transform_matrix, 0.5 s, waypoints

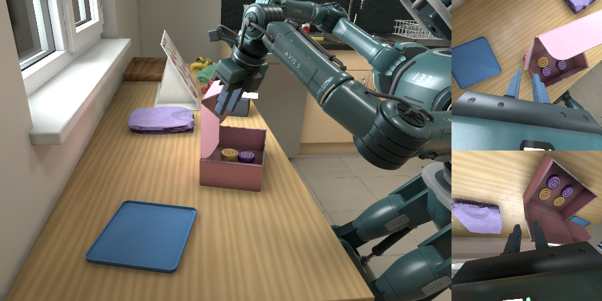R 556 -160 240, 34 25 -91, -60 80 0, 24. L 572 162 236, 32 -29 -90, -64 -77 2, 24. Base. Camera 521 907 488, 6 -90 -43, -100 -8 4
right matrix: -0.726 -0.597 0.340 0.556 -0.543 0.802 0.250 -0.160 -0.422 -0.003 -0.906 0.240; gripper: 0.024
left matrix: 0.702 -0.635 0.322 0.572 -0.567 -0.772 -0.287 0.162 0.431 0.019 -0.902 0.236; gripper: 0.024
base: 0.000 0.000 0.000

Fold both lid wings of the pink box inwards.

right matrix: -0.721 -0.605 0.338 0.575 -0.549 0.797 0.252 -0.147 -0.422 -0.004 -0.907 0.190
left matrix: 0.703 -0.634 0.323 0.590 -0.566 -0.773 -0.286 0.148 0.431 0.018 -0.902 0.186
